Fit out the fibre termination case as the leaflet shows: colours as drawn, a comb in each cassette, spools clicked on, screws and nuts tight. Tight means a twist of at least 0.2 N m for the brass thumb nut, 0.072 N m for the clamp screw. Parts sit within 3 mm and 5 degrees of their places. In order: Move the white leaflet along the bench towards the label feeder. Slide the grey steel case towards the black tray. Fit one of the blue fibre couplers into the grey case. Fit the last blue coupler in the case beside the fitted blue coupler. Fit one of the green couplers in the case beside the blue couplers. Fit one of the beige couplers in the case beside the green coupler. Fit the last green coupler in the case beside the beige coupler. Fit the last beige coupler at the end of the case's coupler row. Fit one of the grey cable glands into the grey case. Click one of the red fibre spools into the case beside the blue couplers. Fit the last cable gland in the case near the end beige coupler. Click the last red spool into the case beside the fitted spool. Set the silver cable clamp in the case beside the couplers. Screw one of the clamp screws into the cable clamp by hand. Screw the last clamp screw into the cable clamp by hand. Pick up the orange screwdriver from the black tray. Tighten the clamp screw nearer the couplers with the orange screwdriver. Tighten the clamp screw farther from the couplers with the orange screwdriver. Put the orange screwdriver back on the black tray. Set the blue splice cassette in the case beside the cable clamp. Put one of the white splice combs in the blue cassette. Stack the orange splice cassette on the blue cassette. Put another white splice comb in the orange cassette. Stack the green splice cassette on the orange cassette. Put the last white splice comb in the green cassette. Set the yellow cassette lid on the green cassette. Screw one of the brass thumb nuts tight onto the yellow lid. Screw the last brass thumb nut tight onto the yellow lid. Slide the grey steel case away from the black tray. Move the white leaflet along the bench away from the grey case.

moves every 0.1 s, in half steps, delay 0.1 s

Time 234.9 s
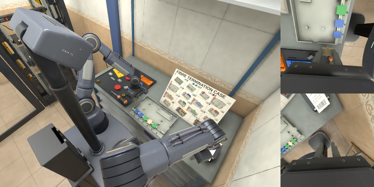C549 R561662302500600500528500404026e492583270 L497701409499600500432500426033e441589414

L566498416
L566498416
L568500415
L568500415
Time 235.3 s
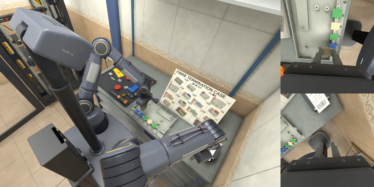C549 R561662302500600500528500404026e492583270 L513701390499600500432500426033e456592408

L566498416
L565500417501500499500
L565504420
L558512427
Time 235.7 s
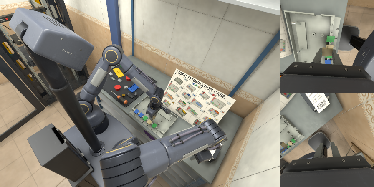C549 R561662302500600500528500404026e492583270 L526701374499600500432500426033e470597399

L540526450
L523538469
L507540487
L500538497
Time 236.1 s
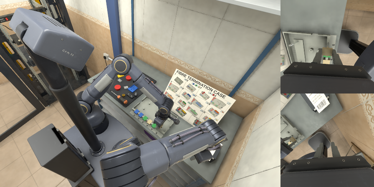C549 R561662302500600500528500404026e492583270 L538706360499600501432500426033e481604391

L497524500
hold
hold
hold
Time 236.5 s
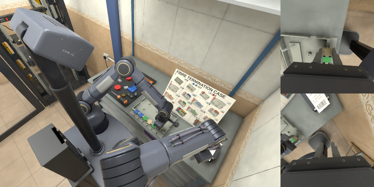C549 R561662302500600500528500404026e492583270 L538712360500600500432500426033e484606390

hold
hold
L496498501
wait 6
L497500500500498500500
L494504500
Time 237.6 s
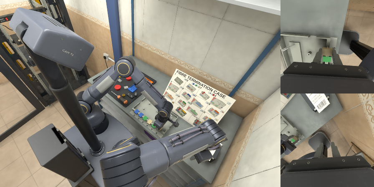C549 R561662302500600500528500404026e492583270 L538712360500600500432500426033e483606390

L494508500499498499500
L496508499
L497508500
L497508500
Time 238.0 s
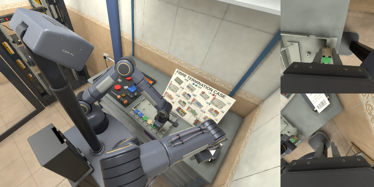C549 R561662302500600500528500404026e492583270 L537713360500600500433500425033e484606390

L497508500
L497508500
L497508500
L497508500
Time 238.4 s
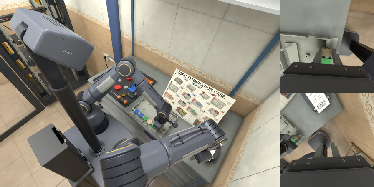C549 R561662302500600500528500404026e492583270 L537716360500600500433500425033e485607390

L497506500
hold
hold
L497500500500500500510
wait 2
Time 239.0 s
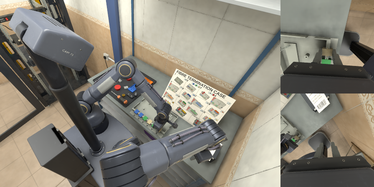C549 R561662302500600500528500404026e492583270 L537717360500600500433500425033e485608390

hold
hold
hold
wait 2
L497474500
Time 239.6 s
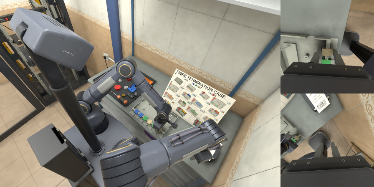C549 R561662302500600500528500404026e492583270 L537717360500600500433500425043e485608390

L497448503500500500494
L493430521500494500500
L485430545500486500500
L478454575500478500500
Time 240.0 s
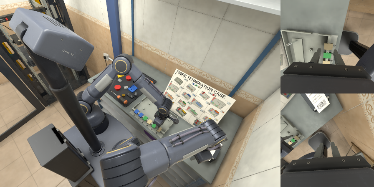C549 R561662302500600500528500404026e492583270 L537706363500600500436500423041e481603391

L472482594500472500500
L470494607500468500500
L469498606500468500500
L469498606501470501500e463494548
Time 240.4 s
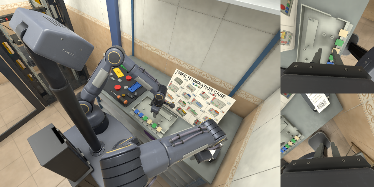C549 R561662302500600500528500404026e492583270 L532702380501600500451500413037e471598400

L469498603501470501500
L468498604500468500500
L469500606500468500500
L469500603500470500500
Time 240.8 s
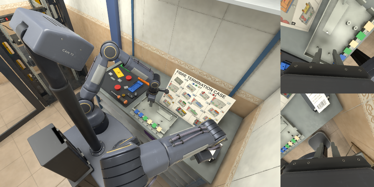C549 R561662302500600500528500404026e492583270 L525701407500600500476500403037e463597410

L470498604500470500500
L469498606501468499500
L469498603503468500500
L470498604501470501500
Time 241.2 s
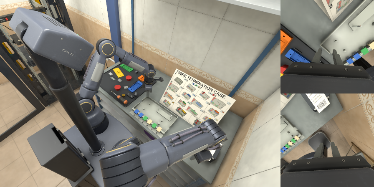C549 R561662302500600500528500404026e492583270 L519702426500600499496500400037e456597417

L470498604500470500500
L470500601500468500500
L472500603500468500500
L472500603500470500500
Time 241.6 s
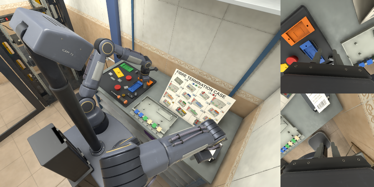C549 R561662302500600500528500404026e492583270 L512701452500600500523500403037e452600424

L470500604501470499500
L470498604503468500500
L470498601501470501500
L470498601500470500500
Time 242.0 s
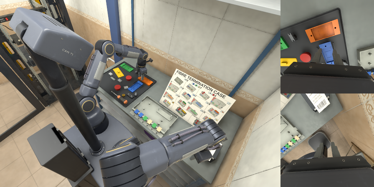C549 R561662302500600500528500404026e492583270 L506701475500600500545500411037e451607431

L469500603500468500500
L469500603501468499500
L472502600501470499500
L475510586503474500500
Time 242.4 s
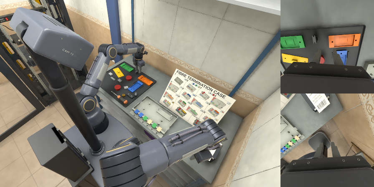C549 R561662302500600500528500404026e492583270 L500701498500600500565500424037e452617439

L482522562501482501500
L490530535500490500500
L497534514501496499500
L497522503
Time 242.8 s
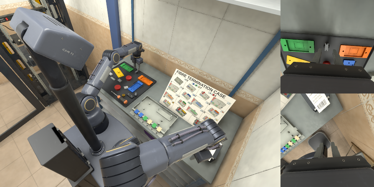C549 R561662302500600500528500404026e492583270 L496707510500600499573500432037e455632446

hold
hold
hold
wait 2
L501496499
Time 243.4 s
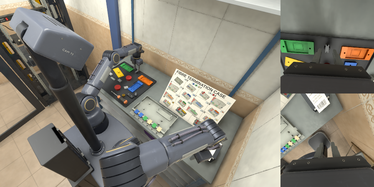C549 R561662302500600500528500404026e492583270 L496709510500600500573500432037e455633446

hold
L500498497
hold
hold
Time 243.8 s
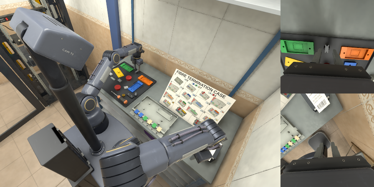C549 R561662302500600500528500404026e492583270 L497709510500600500573500432037e455633446

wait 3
L496516499500498500500
L496532499
L496534499
L497528500
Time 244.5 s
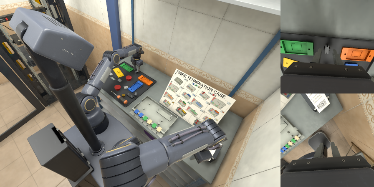C549 R561662302500600500528500404026e492583270 L496712510500600500574500432037e455634446

L497526500
L499522499500500500477
L497512497
hold
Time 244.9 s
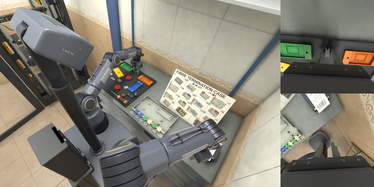C549 R561662302500600500528500404026e492583270 L496718510500600500574500432037e455637447

L499498499
hold
hold
hold
